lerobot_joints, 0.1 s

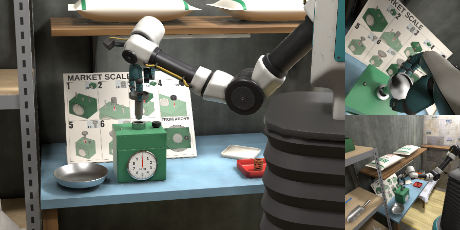R joints 35 10 78 -27 -91 53, 567 -393 254, 1 -7 -100, 45 -89 7, 50, tips 15 13 125, 24 77 125, 6 79 125, -10 42 56, -22 42 51. Torso joints 433. Base. Camera 62 1148 620, 24 -94 -26, -97 -25 1
{"j1.pos": 35.2, "j2.pos": 9.8, "j3.pos": 78.1, "j4.pos": -26.6, "j5.pos": -91.1, "j6.pos": 53.2, "grip.pos": 52, "thumb_x.pos": 14.8, "thumb_y.pos": 12.9, "thumb_z.pos": 124.5, "index_x.pos": 24.0, "index_y.pos": 77.0, "index_z.pos": 125.2, "middle_x.pos": 6.1, "middle_y.pos": 78.6, "middle_z.pos": 125.1, "ring_x.pos": -10.4, "ring_y.pos": 42.4, "ring_z.pos": 55.9, "little_x.pos": -22.1, "little_y.pos": 41.9, "little_z.pos": 50.7, "t1.pos": 432.9, "forward.pos": 0.0, "left.pos": 0.0, "turn_left.pos": 0.0}

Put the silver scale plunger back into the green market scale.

{"j1.pos": 30.9, "j2.pos": 6.4, "j3.pos": 79.1, "j4.pos": -36.3, "j5.pos": -85.3, "j6.pos": 55.7, "grip.pos": 36, "thumb_x.pos": 16.1, "thumb_y.pos": 36.8, "thumb_z.pos": 120.5, "index_x.pos": 22.7, "index_y.pos": 64.8, "index_z.pos": 123.3, "middle_x.pos": 5.5, "middle_y.pos": 65.3, "middle_z.pos": 122.0, "ring_x.pos": -10.6, "ring_y.pos": 42.6, "ring_z.pos": 55.8, "little_x.pos": -21.7, "little_y.pos": 41.9, "little_z.pos": 50.5, "t1.pos": 432.9, "forward.pos": 0.1, "left.pos": 0.0, "turn_left.pos": 0.0}
